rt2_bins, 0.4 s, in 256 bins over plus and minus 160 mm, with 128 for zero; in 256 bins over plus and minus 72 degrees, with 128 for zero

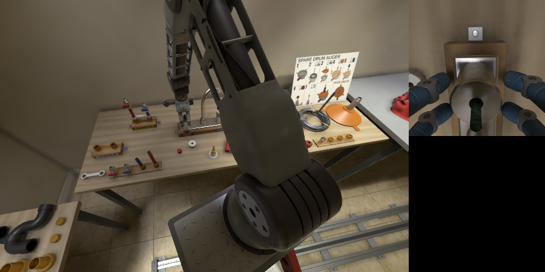R 755 -15 97, 0 -1 -100, 96 -29 0, 53, tips 18 -34 147, 18 35 147, -18 34 146, -18 -35 147. Base. Head -28 54. Camera 199 156 721, 53 -27 -81, -46 -89 0

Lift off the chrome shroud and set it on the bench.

0 128 127 128 128 128 127 182 128 134 128 128 123 128 128 123 128 128 133 128 128 128 128 128 128
